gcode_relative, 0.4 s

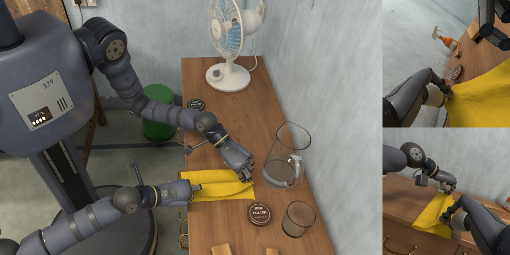R 408 202 47, -7 57 -82, 69 62 37, 0, tips 11 47 124, 24 47 125, 7 67 124, -10 42 60, -21 40 54. L 527 348 55, 47 22 -85, -85 37 -38, 0, tips 15 -38 125, 23 -46 124, 7 -49 126, -10 -43 56, -22 -42 51. Camera 744 -152 859, -45 50 -74, 74 67 0

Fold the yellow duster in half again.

T1 G91 G1 X-5.1 Y6.6 Z8.7 A0.0 B0.0 C0.6 S0.0
T2 G91 G1 X-7.4 Y7.0 Z9.7 A1.4 B-6.2 C1.7 S0.0
